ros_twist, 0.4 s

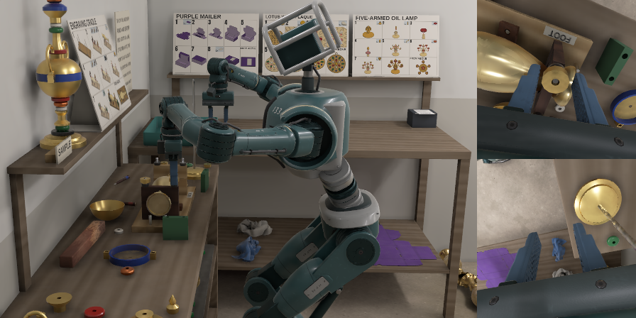R 320 -321 955, -1 -1 -100, 100 0 -1, 40. L 418 170 895, 0 0 -100, -13 99 0, 39. Base. Camera 180 1933 1420, 3 -97 -25, -100 -3 1

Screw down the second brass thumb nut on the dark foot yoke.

right_twist: {linear: {x: 0.000, y: 0.000, z: 0.000}, angular: {x: 0.00, y: 0.00, z: 0.00}}
right_gripper: {position: 0.040}
left_twist: {linear: {x: 0.000, y: 0.000, z: 0.000}, angular: {x: 0.00, y: 0.00, z: 1.53}}
left_gripper: {position: 0.039}
cmd_vel: {linear: {x: 0.000, y: 0.000}, angular: {z: 0.000}}
